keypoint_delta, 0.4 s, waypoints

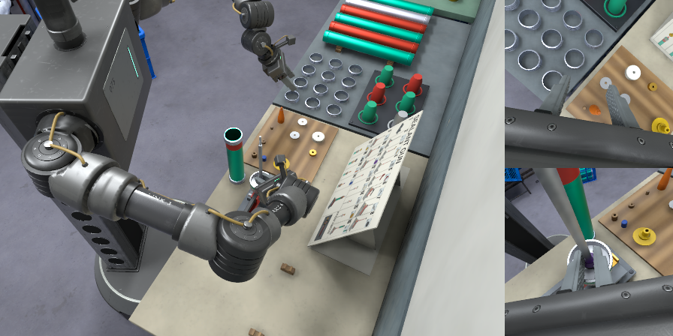R 4 976 654, -44 59 68, 84 -1 54, 14. L 111 951 1040, 58 82 3, 5 0 -100, 53. Base. Camera 1109, -2 82 58, 100 2 0

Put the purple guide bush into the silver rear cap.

R498496500493502494511502504 L502501500 B500500500
